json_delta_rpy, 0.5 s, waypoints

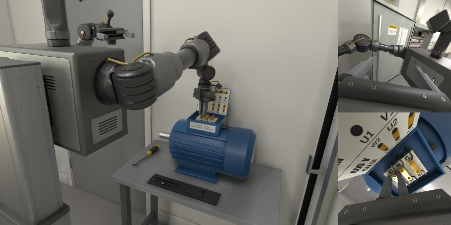R 675 -211 302, 0 0 -100, -39 -92 0, 15. L 370 61 673, -46 -89 -7, -88 46 -6, 110. Base. Camera -394 -632 701, 81 47 -33, 51 -86 2

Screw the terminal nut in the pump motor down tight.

{"right": {"position": {"x": -0.1, "y": 0.1, "z": -0.2}, "rotation": {"roll": 0.0, "pitch": 0.0, "yaw": 62.3}}, "left": {"position": {"x": -0.3, "y": -0.1, "z": 0.2}}}
